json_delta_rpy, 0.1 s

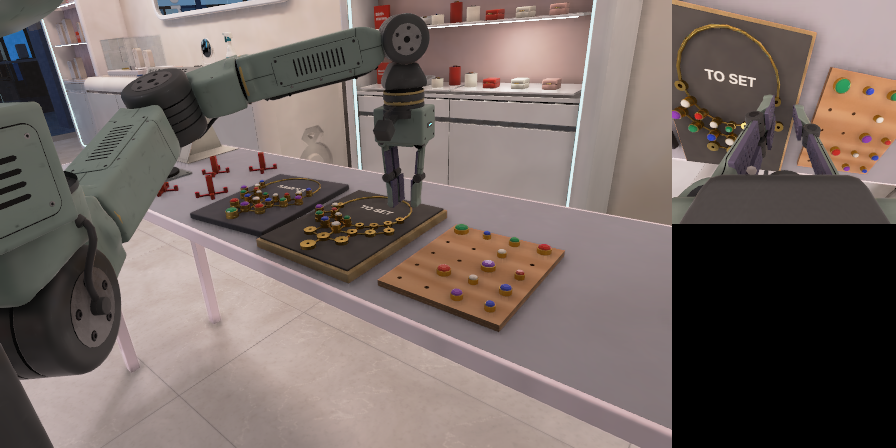R 727 -215 74, 0 0 -100, -21 -98 0, 23. Base. Camera 23 -373 346, 85 35 -40, 35 -93 -9

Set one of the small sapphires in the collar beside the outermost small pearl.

{"arm": {"position": {"x": -2.3, "y": -21.7, "z": -0.1}}}
